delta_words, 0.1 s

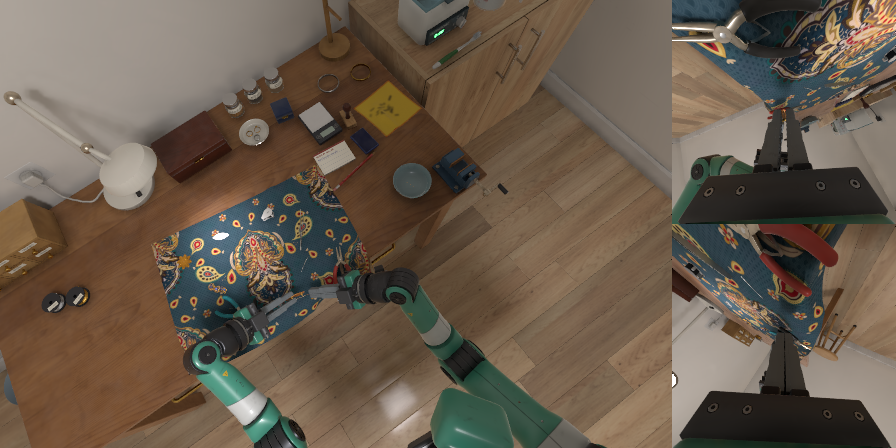R -141 895 115, -84 54 3, 26 46 -85, 0. L -203 890 99, 58 62 54, -46 -30 84, 6. Base. Camera 1697, -9 95 31, 100 10 0

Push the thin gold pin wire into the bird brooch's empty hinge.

R left 1 up 1 away 2 tipnear 10 ccw 3 tipright 5 L up 1 tipaway 6 cw 1 tipleft 3 close 3 B500500500
